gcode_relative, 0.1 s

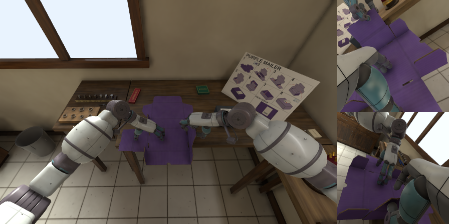R 527 -111 128, 10 20 -97, 41 89 23, 21, tips 23 29 134, 25 86 135, 9 55 93. L 562 105 22, 1 -2 -100, -3 100 -2, 119, tips 21 13 151, 30 -130 153, 6 -128 155. Base. Head 0 49. Camera 130 0 728, 66 0 -75, 0 -100 0

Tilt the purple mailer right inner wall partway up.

T1 G91 G1 X-0.1 Y-14.9 Z-1.8 A0.8 B-0.4 C-1.1 S18.6
T2 G91 G1 X0.0 Y0.0 Z0.0 A0.0 B0.0 C0.0 S117.1
